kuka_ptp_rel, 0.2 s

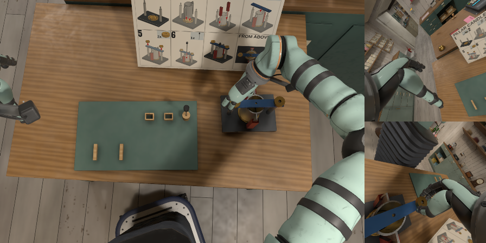R joints 64 81 -84 80 -67 86 47, 409 -392 999, 0 0 -100, -25 97 0, 21, tips 11 22 104, 21 56 105, 5 56 105. L joints 128 49 -87 95 123 -96 103, 468 30 1350, 0 0 -100, -100 0 0, 81, tips 13 10 103, 18 -89 104, 3 -90 105. Torso joints 358. Base. Camera 226 -174 1829, 21 -7 -98, -32 -95 0

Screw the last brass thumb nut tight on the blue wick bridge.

R: PTP_REL {A1 -3.02, A2 3.52, A3 2.12, A4 4.48, A5 4.85, A6 -10.40, A7 13.09}
R: GRIP(6.0)
L: PTP_REL {A1 -0.03, A2 -0.08, A3 0.00, A4 -0.11, A5 -0.01, A6 0.00, A7 -0.04}
